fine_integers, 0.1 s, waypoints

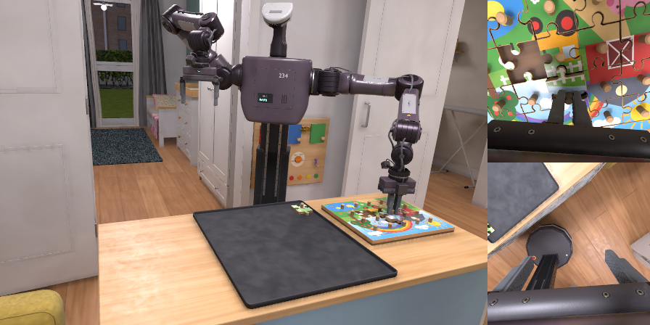R 368 -248 384, 0 0 -100, 0 -100 0, 110. L 394 468 51, 0 0 -100, -24 97 0, 11. Base. Camera 1642 121 547, -95 -14 -28, -16 99 5
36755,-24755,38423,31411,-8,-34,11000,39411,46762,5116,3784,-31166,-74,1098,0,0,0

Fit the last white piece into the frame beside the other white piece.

36721,-24768,38432,31420,-8,-17,11000,39465,46751,4885,3783,-31196,60,0,-31,16,13
